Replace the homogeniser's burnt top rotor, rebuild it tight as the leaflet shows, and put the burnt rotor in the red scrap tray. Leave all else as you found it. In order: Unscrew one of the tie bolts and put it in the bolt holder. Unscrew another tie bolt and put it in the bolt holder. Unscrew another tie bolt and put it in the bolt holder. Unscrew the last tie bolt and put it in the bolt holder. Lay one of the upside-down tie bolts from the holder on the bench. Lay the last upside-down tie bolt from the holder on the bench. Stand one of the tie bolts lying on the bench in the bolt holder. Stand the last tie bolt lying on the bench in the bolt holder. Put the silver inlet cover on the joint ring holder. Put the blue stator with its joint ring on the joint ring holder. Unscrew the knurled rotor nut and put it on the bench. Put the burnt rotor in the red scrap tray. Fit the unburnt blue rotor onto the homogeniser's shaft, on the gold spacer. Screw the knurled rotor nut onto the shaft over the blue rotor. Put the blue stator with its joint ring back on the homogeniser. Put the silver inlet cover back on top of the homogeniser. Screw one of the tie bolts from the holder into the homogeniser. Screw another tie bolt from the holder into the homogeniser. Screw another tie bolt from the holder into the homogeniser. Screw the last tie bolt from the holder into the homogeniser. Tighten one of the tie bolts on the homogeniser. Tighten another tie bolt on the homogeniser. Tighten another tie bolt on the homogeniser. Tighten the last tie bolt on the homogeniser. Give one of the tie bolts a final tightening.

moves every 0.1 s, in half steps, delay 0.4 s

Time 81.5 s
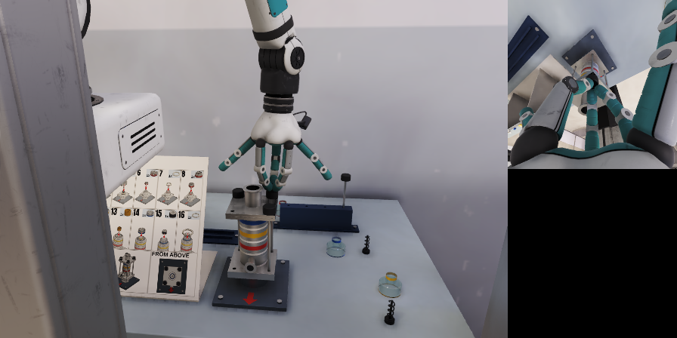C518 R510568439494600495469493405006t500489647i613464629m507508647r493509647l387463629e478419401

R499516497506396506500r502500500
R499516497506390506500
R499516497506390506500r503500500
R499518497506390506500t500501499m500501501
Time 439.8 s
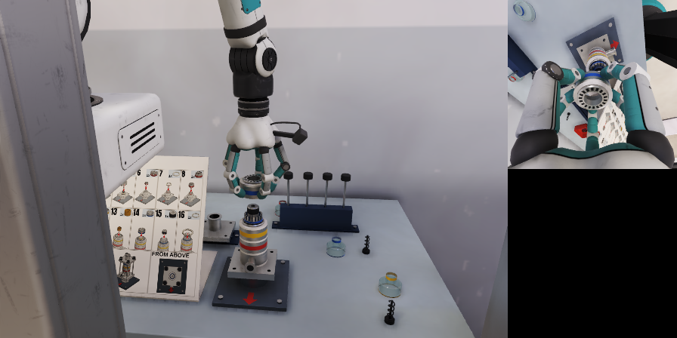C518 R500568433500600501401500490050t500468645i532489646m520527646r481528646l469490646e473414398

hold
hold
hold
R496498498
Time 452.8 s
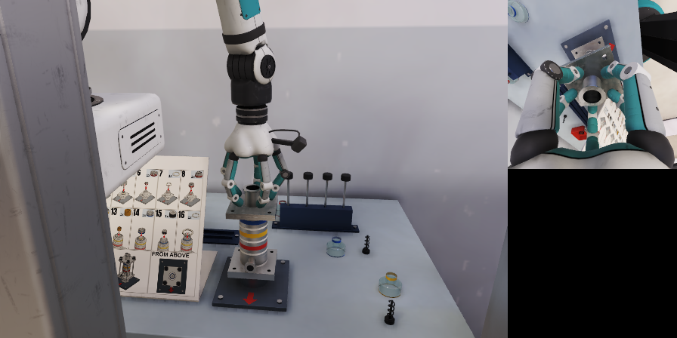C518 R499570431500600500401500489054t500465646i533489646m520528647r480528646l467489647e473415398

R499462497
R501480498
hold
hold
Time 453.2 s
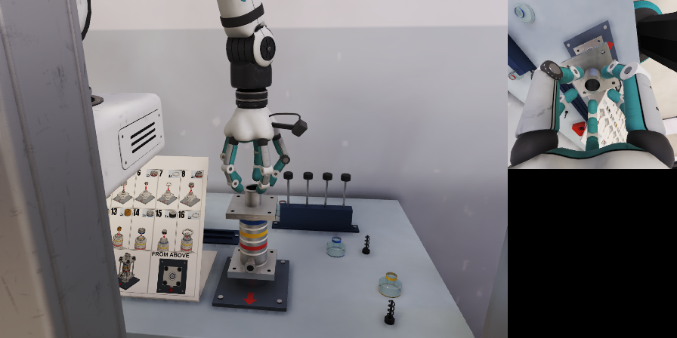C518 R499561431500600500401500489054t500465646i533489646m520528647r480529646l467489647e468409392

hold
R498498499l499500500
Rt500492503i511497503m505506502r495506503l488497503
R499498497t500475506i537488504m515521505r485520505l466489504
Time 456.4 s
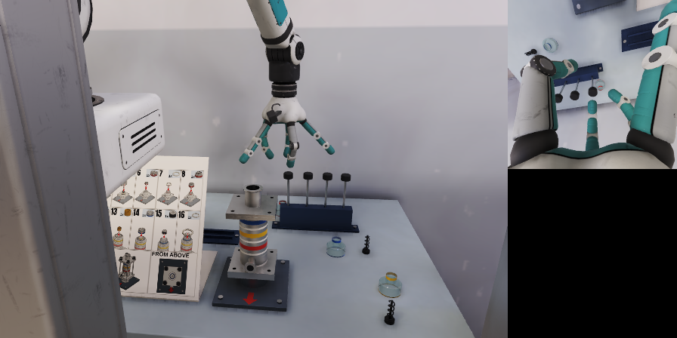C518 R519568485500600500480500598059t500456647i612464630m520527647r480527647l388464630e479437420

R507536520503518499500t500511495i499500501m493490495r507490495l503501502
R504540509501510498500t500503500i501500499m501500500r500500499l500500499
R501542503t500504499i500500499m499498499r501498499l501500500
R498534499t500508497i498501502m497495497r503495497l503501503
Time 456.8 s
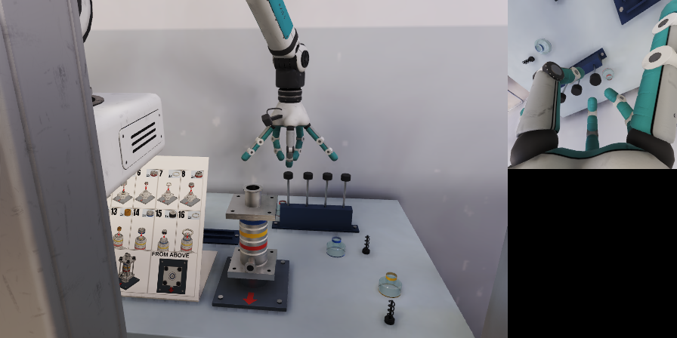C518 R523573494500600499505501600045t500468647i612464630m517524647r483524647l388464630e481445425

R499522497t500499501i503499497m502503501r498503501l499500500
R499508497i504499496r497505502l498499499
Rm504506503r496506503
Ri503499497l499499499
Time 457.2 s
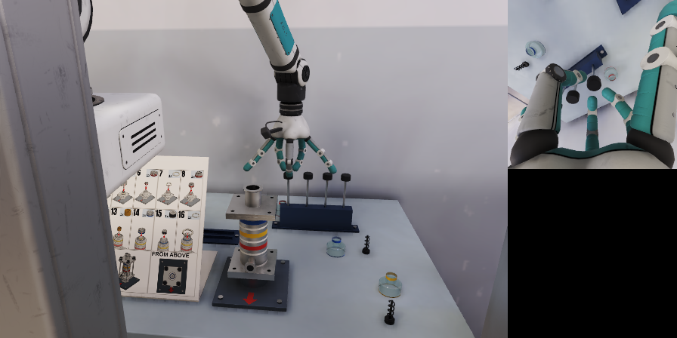C518 R523582496500600499512501599031t500475644i609465633m514518644r486518644l390464631e483455428

hold
hold
hold
hold
hold
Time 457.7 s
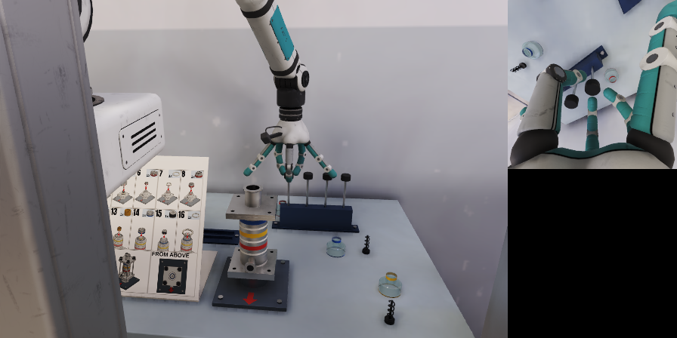C518 R524584496500600500512500599041t500472646i610464631m517523647r483523646l387463629e483455429

hold
Rt500501500i502499498m499499500r500499500
Rt500504500m497496500r503496500
Rt500507500m495493500r505494500
Rt500510500i501500499m494492500r506492500
Rt500504500m497495500r503496500
Rt500504500m497496500r503496500
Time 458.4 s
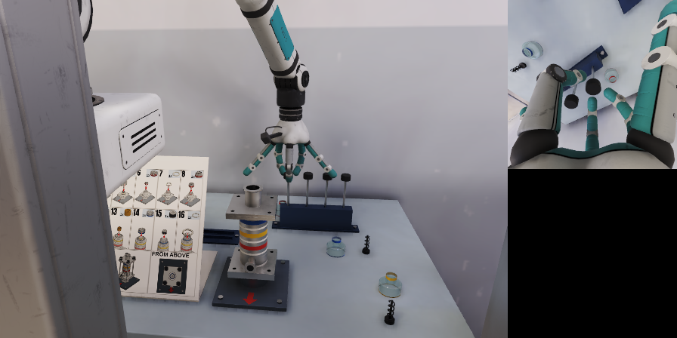C518 R524584496500600500512500599040t500472646i612464630m516523647r483523646l387463629e483455429

Rt500504498m497496497r502497498
Rt500512493i498500501m493490493r506492494l503501503
Rt500516490i495501504m491487491r508489492l506502506
R499482497t500515491i493502505m492487492r507491494l507503506
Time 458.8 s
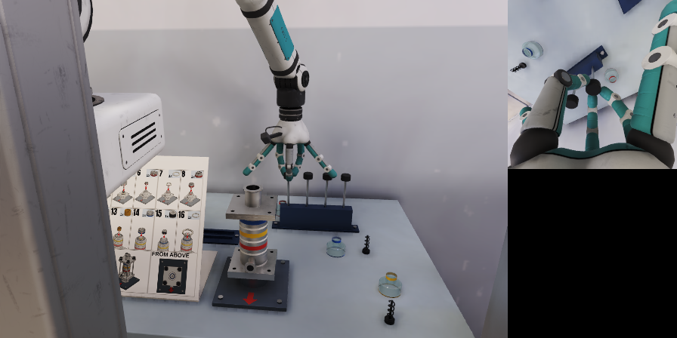C518 R524584496500600500512500599023t500480647i611464631m512516647r489516647l387463629e483455429

R499460497t500515491i495502504m492486491r507490493l507503506
R499434497t500516491i497501502l506502505
R499418497l506502505
R496412491500498500500t500518489i501500499m491484490r509488492
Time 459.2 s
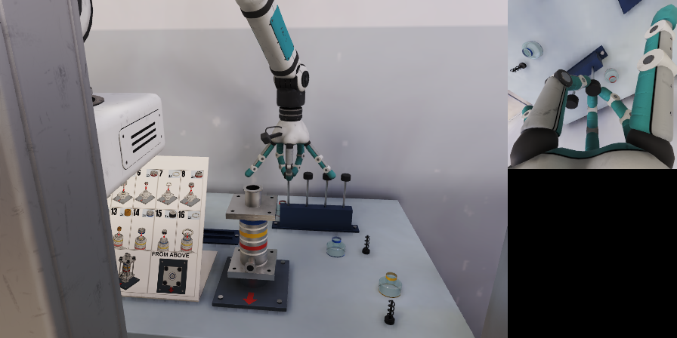C518 R523583496500600500512500599019t500482645i604466637m510515646r490513645l393465634e483454428

R490416476500494500500t500516491m492486491r507490493
R478424452500486500500i503499498
R466432427499480502500m492485491r507491494
R459436412499476502500t500517490m492484490r508490493
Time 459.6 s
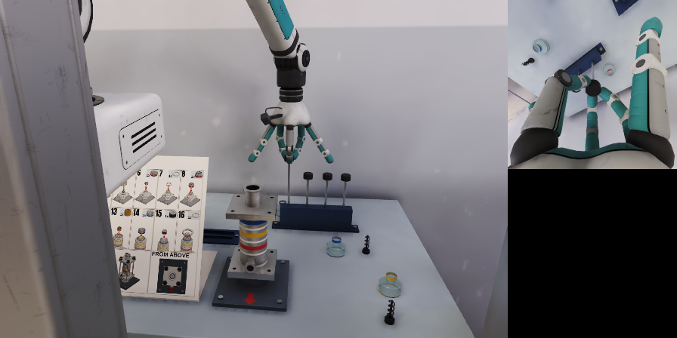C518 R523569496500600500511500599019t500482645i597468642m510515646r490513645l399467639e482447426

R455436406500472500500t500520488m491483489r509488492
R453436402500472500500t500522486m489481487r510486490
R453436402497472501500t500523485m488480486r511485489
R455436403497472501500
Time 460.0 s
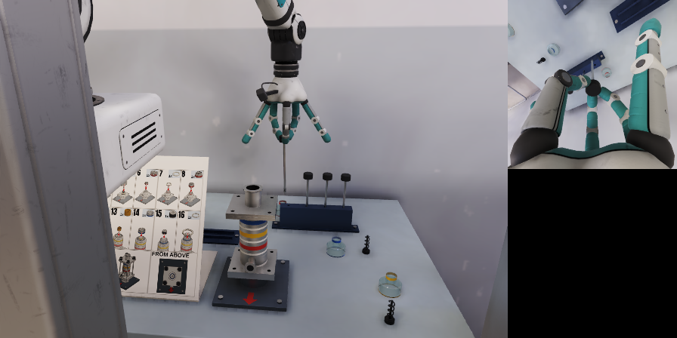C518 R518554484500600500500500600019t500482645i597468642m510515646r491513645l400468640e477431417

R456438404497470501500
R455438401499470502500
R455438401499472502500
R455448401497472501500
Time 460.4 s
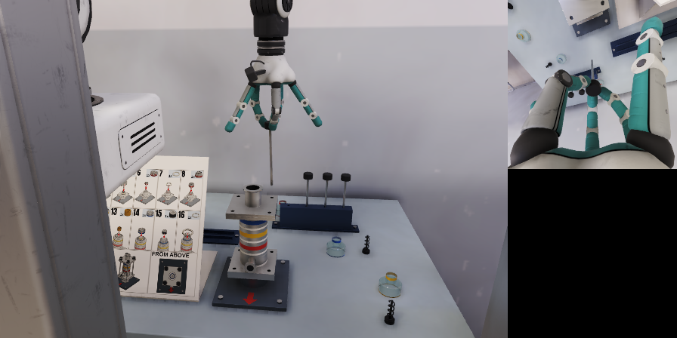C518 R508541464500600501480499598018t500482645i598468641m510515646r491513645l400468640e468413400

R456464404497472501500
R460486415497474501500
R466504427500478500500
R477522447499484502500t500521486m490481487r510487491
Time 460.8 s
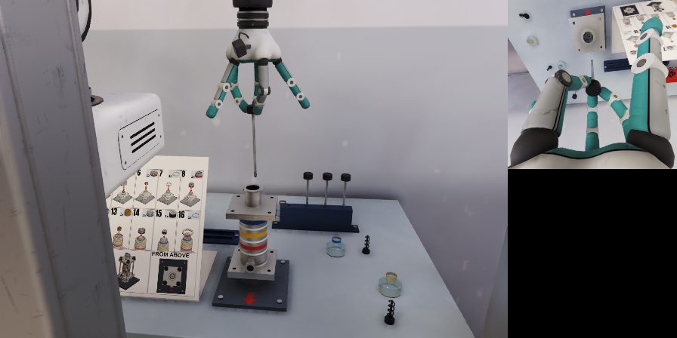C518 R498527441500600501457499590018t500482645i598468641m510515646r491513645l400468640e453400375

R485534465497490501500t500516491i501500499m493484491r507492495
R494540481
R498540492500498500500r506491494
R501526498
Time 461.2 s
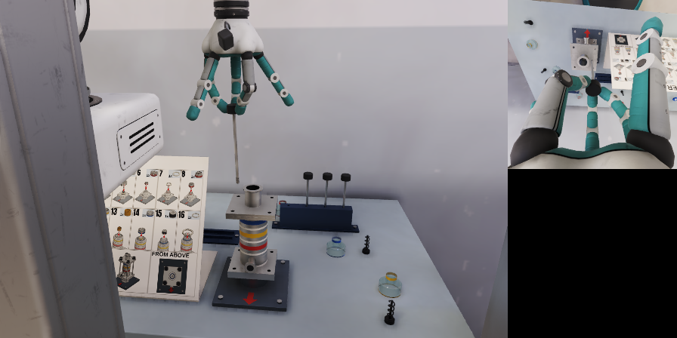C518 R490527425500600501443499582018t500482645i598468641m510515646r491513645l400468640e445397363

R501510498t500517489m491484489r507490493
Rt500517490m492484490r506491494
hold
hold
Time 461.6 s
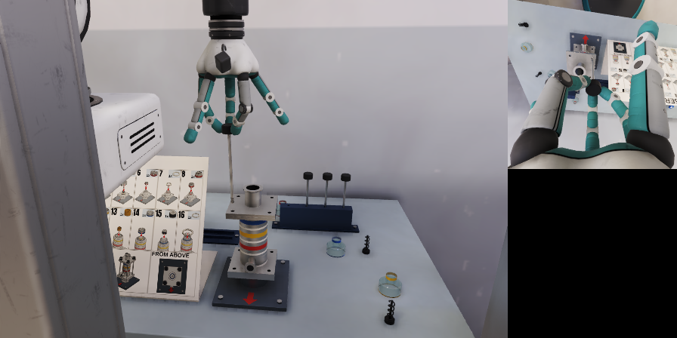C518 R489534423500600500441500581019t500482646i595469643m511515646r491513645l400468640e447398366

hold
hold
hold
hold
R504508502496500503500
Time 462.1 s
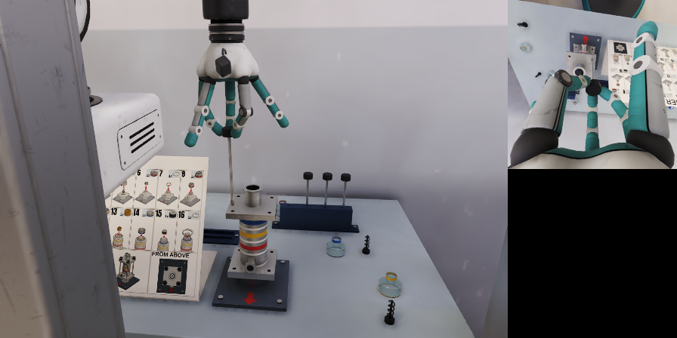C518 R489535423500600500441500581019t500482645i595469644m511515646r491513645l400468640e448398367

R506516506494500503500
R504520505
R504516502
hold
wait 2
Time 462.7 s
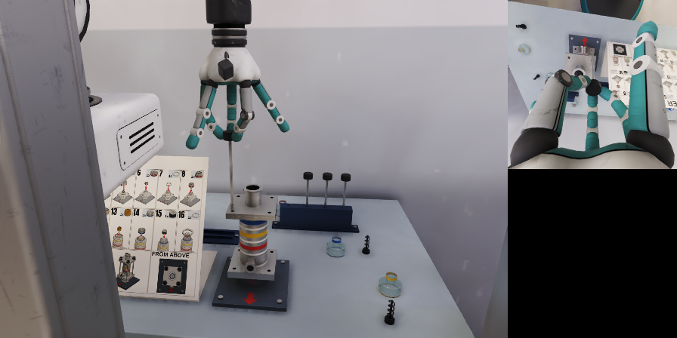C518 R490538424499600497441501581019t500482645i595469644m511515646r491513645l400468640e451399371

R499524497
R500550500
R500574500
R500584500t500519488m491482488r507490493
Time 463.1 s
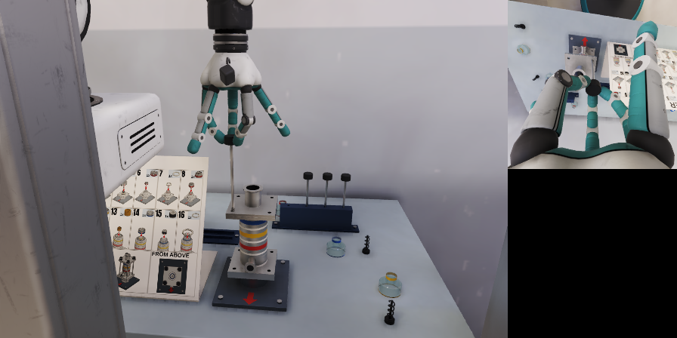C518 R490539424499600497441501581019t500482645i595469644m511515646r491513645l400468640e451399372

R499590497t500521486m490481487r508488492
R501586498t500523484m488479485r509486490
R499570497
R499552497
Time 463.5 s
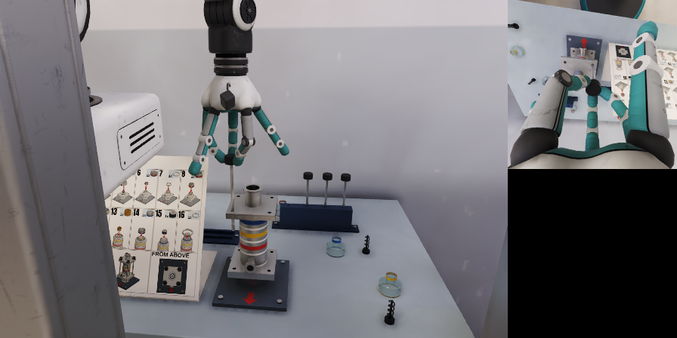C518 R490553424498600497441501581018t500482645i594469644m511515646r491513645l400468640e460403384

R499534497t500522485
R500522496
Rt500520487m490480486r508488492
R501502498t500516491m492484490r505493496
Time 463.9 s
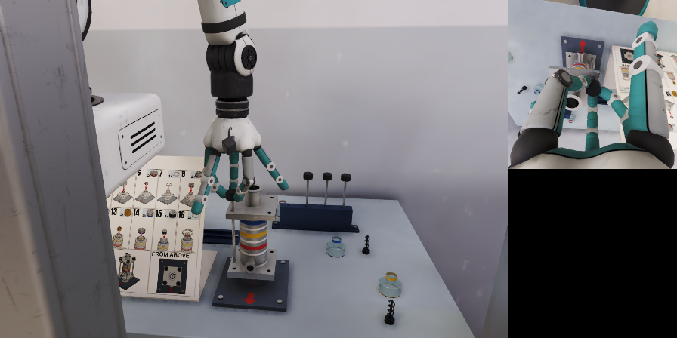C518 R490569424498600497441501581018t500483645i594469644m511515646r491513645l400468640e469411396

hold
Rt500518489m491482488r507491494
Rt500515491i504499497m492485491r506492495
Rt500505497i501499499m497495497r502497498
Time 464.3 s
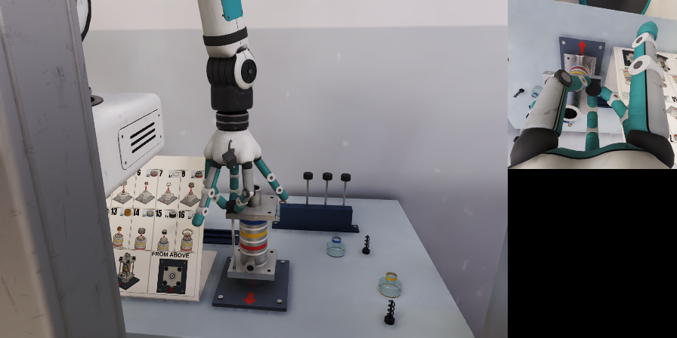C518 R490572423498600497441501581018t500482645i594469644m511515646r491513645l400468640e471413398

Rt500499500i501500500m500501500r499500500
Rr499501500
Rm501500500
Rt500500499m501500500r499501500
Rt500497500i504499498m502503500r497504500l498499498
Rt500495500i503499498m503505499r496505500
Rr497504500
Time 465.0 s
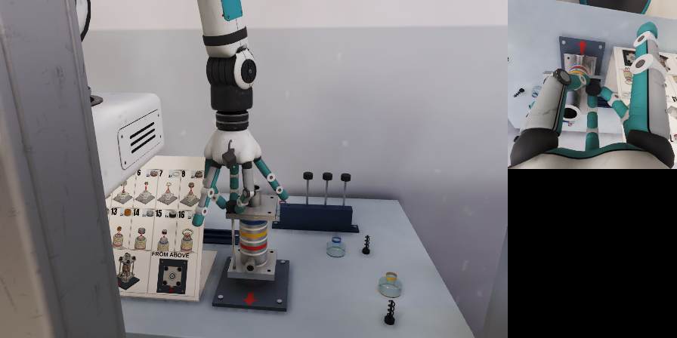C518 R490572424499600497441501581022t500480646i594470644m512516646r490514645l400468640e471413398

Ri506498496m502502500r498503501l493498495
R499496497t500499501i512496491m501501501r498502501l491497493
R499482497t500499501i510496492l492497493
R499466497503500499500i506498495r499501501l495498495
R499454497504500497500i509497492r499501501
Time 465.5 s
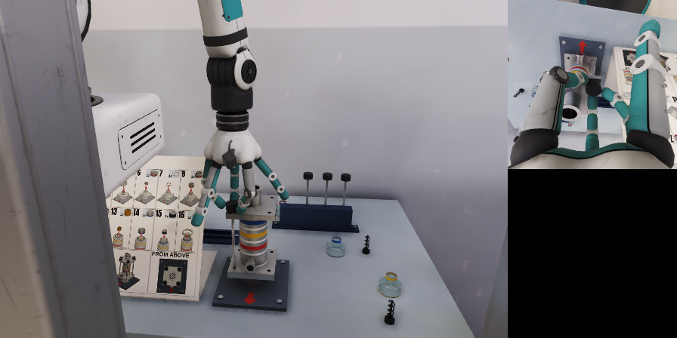C518 R490572424499600497441501581032t500475646i596469643m515520646r487519645l399467638e471413398

R499452497504500497500
R499468497503500499500i509497492
hold
R501498498
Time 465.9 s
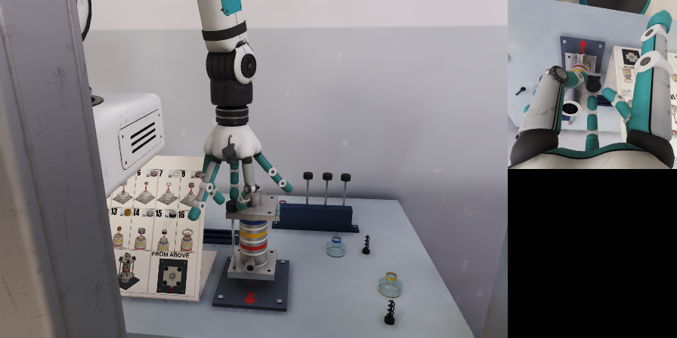C518 R490569424499600498441501581035t500474646i603467638m516521647r485520646l392465633e469411396

hold
R500498500500496500500t500501500m499499500r501499500l495499496
R499498497501472498500t500505500m497496500r503496500
R499500497502444496500t500508500m495493500r505493500
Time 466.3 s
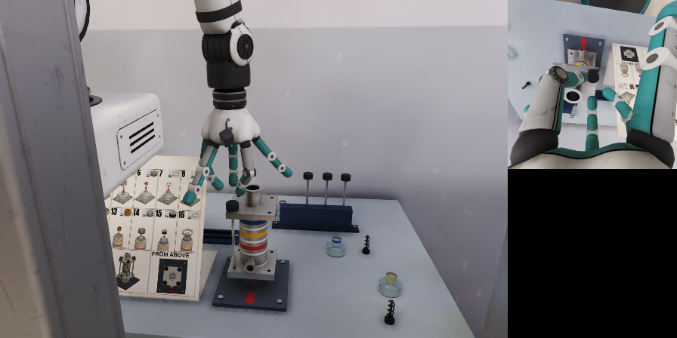C518 R490562423500600500441500581036t500474646i611464631m516521647r485521647l392464633e465407390

R499500497502422496500t500510500m494491500r507491500
R497498496502410496500t500511500m493491500r507491500
R498498495500406496500t500503498i500500499m498497498r502497498l499500499
R498498495501406494500t500501500i501499499m499499499r501498499l499499498
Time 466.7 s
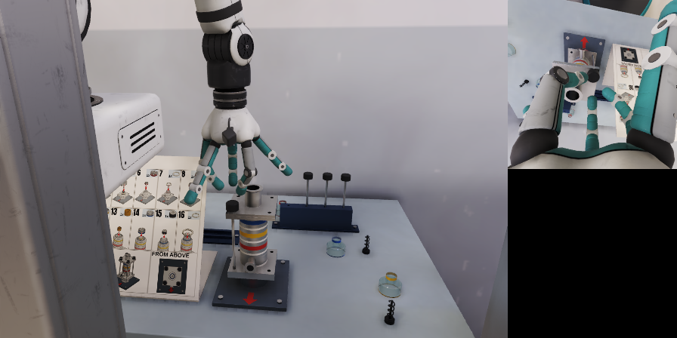C518 R490562423501600500430500572030t500477647i612464631m514519647r486519647l389464631e464407390

R499500497499406493500t500502500m498498500r502498500
R497500496499408493500t500502499i502499498m498498499r502498499l499499498
R497504496498420495500t500501500i502500498m500500501r501500500l497499497
R499510497498440495500t500501501m499498500r501499500l496499496
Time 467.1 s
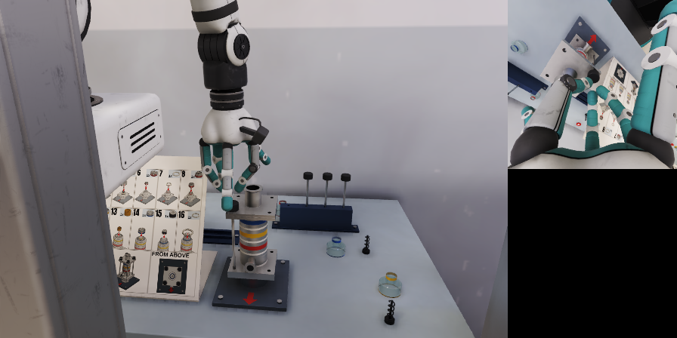C518 R489562423503600502403502523010t500488646i611464631m508511647r492511647l389464631e464406389

R501520498499466497500t500502499i499500500m498498499r502498499l497499497
R501526498501486498500t500500501i501500499m499499500r501499500l496499496
R501530498t500501499i501500500m498499499r501499499
R501526498502508501500t500502499i498501502m498498499r502498499l498500498
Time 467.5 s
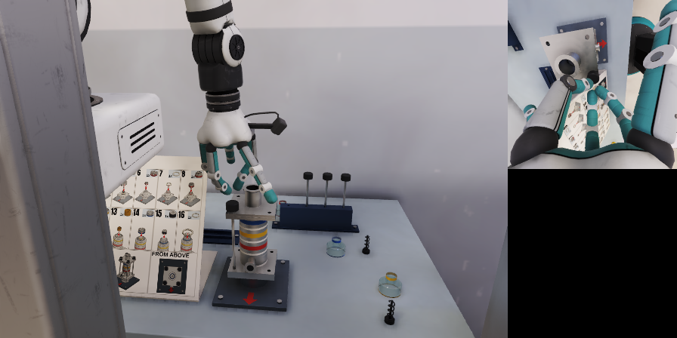C518 R489563423506600504412507453008t500488646i612464630m508510647r493510646l392464633e463406389

R502518501504542502500t500501500i499500500m499500501r501501501
R504514502505578503500t500499501i501499499
R505514503506596506500t500498501m500505502r499504502l494498495
R506514501506602506500t500501499i503499498m499502500r501502500l495498495
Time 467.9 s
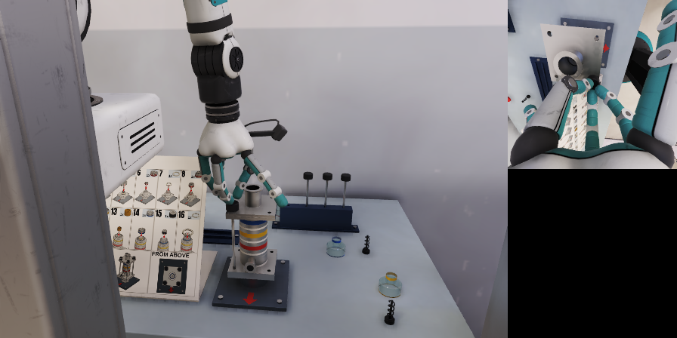C518 R489568423506600505417508444005t500489646i613463629m507508646r493508646l392465633e466409393

R504514500506602506500i498501501l498499498
R503514499506602506500t500501500i496501503
R504514497504602505500i494502505m498501501l501500500
R504514497504600505500
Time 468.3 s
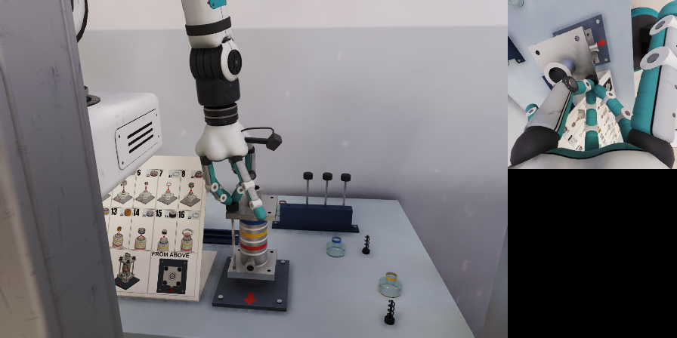C518 R489568423506600505400506497002t500491645i612463630m507506644r493506645l392465634e467409394

R501514498506600506500i495502504r501500501l499500499
R499514497506602506500
R499514497506602506500i497501502
R499514497506602506500
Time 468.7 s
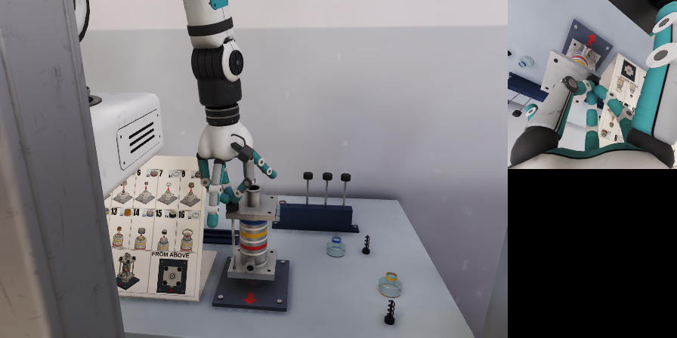C518 R489568423506600505424502565001t500493644i607465634m507506644r494507644l395466636e467409394

R499514497506602506500
R499514497506600506500
R499514497506600506500
R499514497504594505500
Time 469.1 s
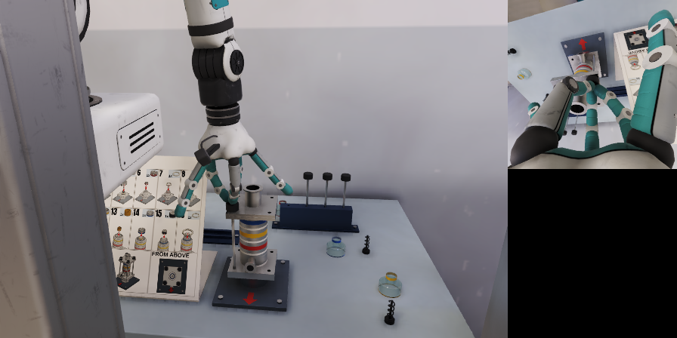C518 R489568423506600505487496599001t500493644i603467637m507506644r494507645l397467637e467409394

R499514497503562504500
hold
hold
hold
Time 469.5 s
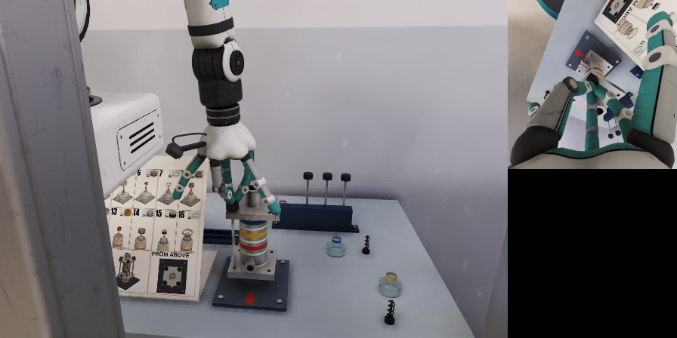C518 R489568423506600505556492582001t500494644i602467638m507506645r494507645l397467637e467409394

R498502499
R498492499500494500500
R499490497496460498500
R499492497495424497500t500497502i510497492m499501501r500501501l489496490
R501496498494406494500
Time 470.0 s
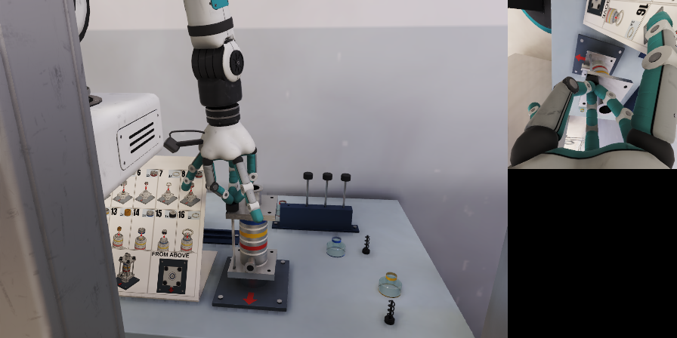C518 R489568423506600505570492571001t500494644i602467638m507507645r494507645l397467637e467409394

R503498499494402494500r501501500
R501500498494400494500i504499497l496499496
R501500498495400497500l497499497
R499500497493402496500
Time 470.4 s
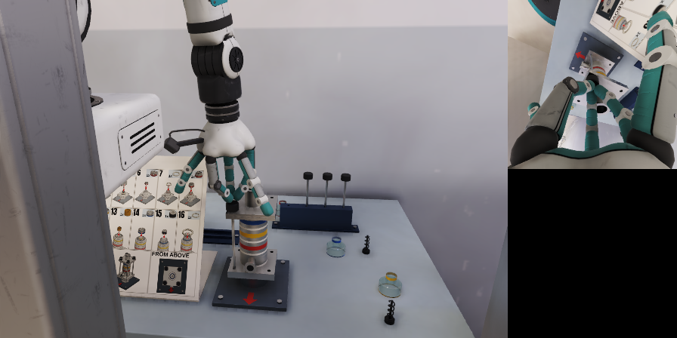C518 R489567423506600505547493588003t500492645i604466636m507508646r493508646l395466636e466408392

R501498498494400494500
R500498500494400494500
R501500498496402495500
R501500498494402494500
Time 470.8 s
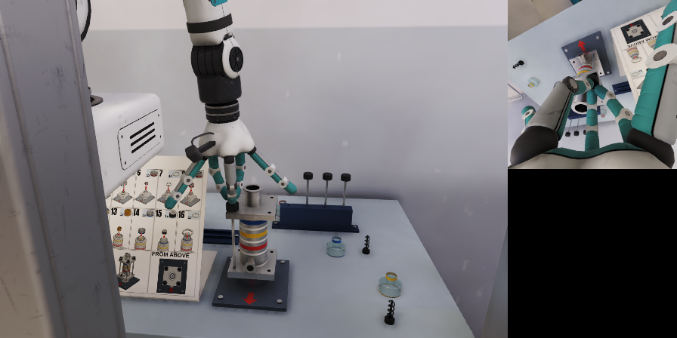C518 R489567423506600505468497595005t500490647i613464629m507508647r493509647l389464631e466408393

R499500497494400494500
R498498499493400496500
R501498498493402496500
R501498498496402495500
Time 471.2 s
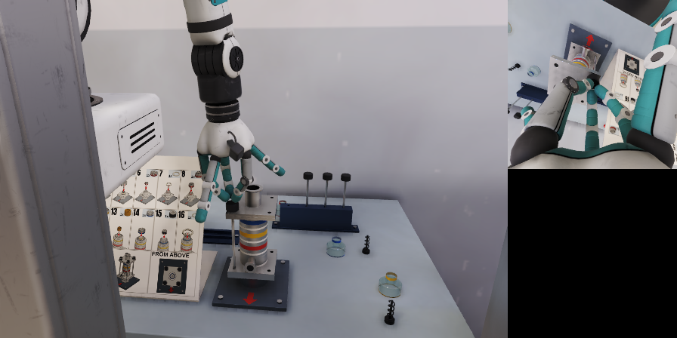C518 R489567423506600505413503548005t500490647i613464629m507508647r493509647l388464630e466408393

R501502498496408495500
R501512498497442496500
R501522498498484499500
R501520498504538502500
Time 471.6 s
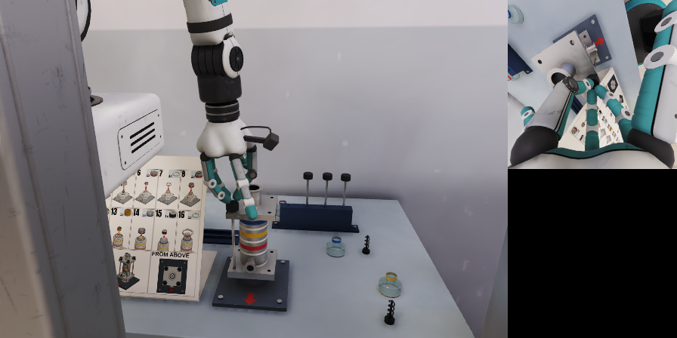C518 R489567423506600504403507477005t500490647i613464629m507508647r493509647l388464630e466408392

R503518499505578503500
R503518499506598506500m499503502r501503502
R503518499505602507500m499504502r502503502
R503518499506602506500t500499500r502504502
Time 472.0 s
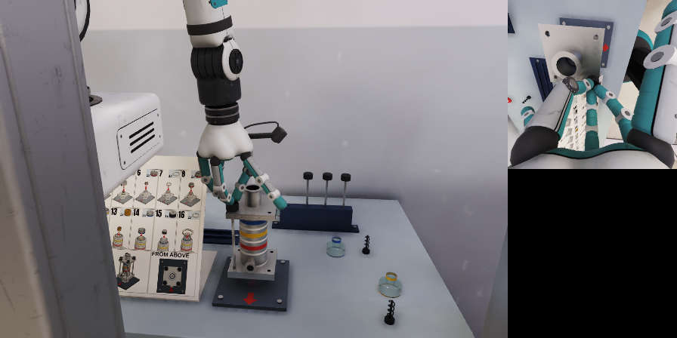C518 R489568423506600505415508448003t500490647i613464629m507506645r493506645l388464630e467409394

R504518497506602506500m499504502r502504502
R502518496506602506500m499505502
R502518496505602507500t500499501m498506503r501504502
R502518496505602507500r501505502
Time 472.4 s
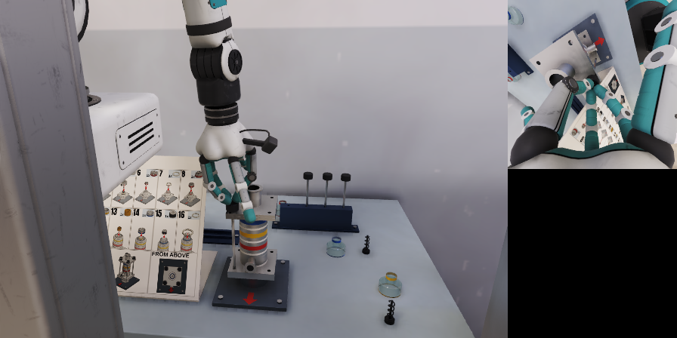C518 R489568423506600505401505515003t500490646i613464629m507506645r493507646l388464630e466409394

R500518496506602506500m498506503r501505502
R499518497506602506500t500498502m498507503
R499518497506602506500
R499518497506602506500t500497502m498507503
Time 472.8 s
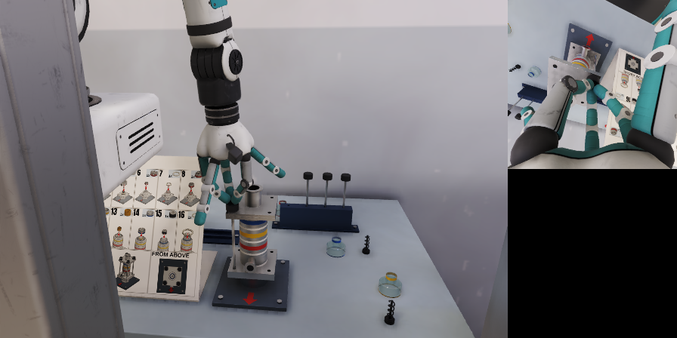C518 R489568423506600505437500577003t500490646i613464629m507506645r494507646l388464630e467409394

R500518500506602506500
R500518500506602506500t500495502r503504501
R500518500504594505500t500495503m499506503
R500518500503560504500t500494503m499507503
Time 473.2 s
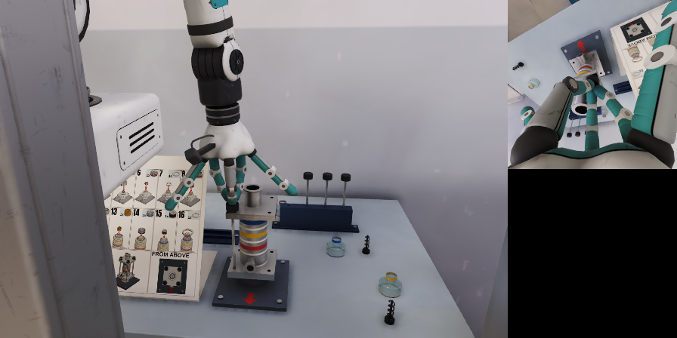C518 R489568423506600505505494600003t500492646i613464629m506508646r493508647l388464630e467409394

R501518498501524503500
Rt500493504
Rr503504501
R500516500r504504501
